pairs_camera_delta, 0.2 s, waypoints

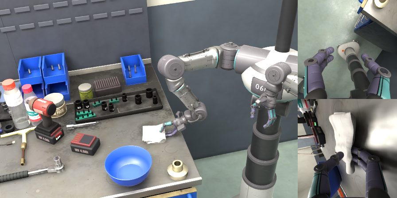R 60 138 1451, -80 51 31, 59 60 55, 10, tips 0 -12 96, 8 10 97, -8 10 97. L 362 70 1150, -17 86 48, -59 -48 65, 45, tips 0 29 96, 8 -27 97, -8 -28 97. Camera 985, -7 -81 -58

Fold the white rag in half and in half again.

R: position x=+14 y=-17 z=-12 grip=+8 thumb thumb_x=+0 thumb_y=-3 thumb_z=+0 index index_x=+0 index_y=+3 index_z=+0 middle middle_x=+0 middle_y=+5 middle_z=+0 | L: position x=+0 y=-1 z=+0 rotation rx=-0.2 ry=+0.2 rz=+0.5 grip=+1 thumb thumb_x=+0 thumb_y=+0 thumb_z=+1 index index_x=+0 index_y=+0 index_z=+0 middle middle_x=+0 middle_y=+0 middle_z=+0
